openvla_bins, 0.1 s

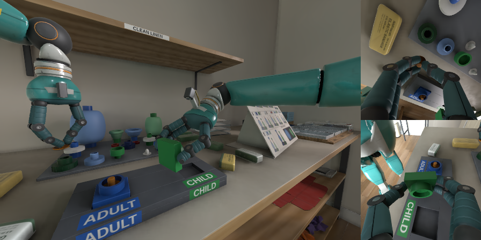R -17 65 253, -60 61 -51, -69 -8 72, 51, tips 0 -34 145, 12 34 147, -12 34 147. L -292 48 297, 0 99 11, 51 -10 85, 0, tips 0 9 145, 12 -8 146, -12 -8 147. Base. Camera 184, 0 -99 -11

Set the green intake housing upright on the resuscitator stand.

130 121 126 138 129 118 73 128 128 128 128 128 128 128 128 128 128 128 128 128 128 128 0 128 128 128 128 128 128 128 128 128 128 128 128
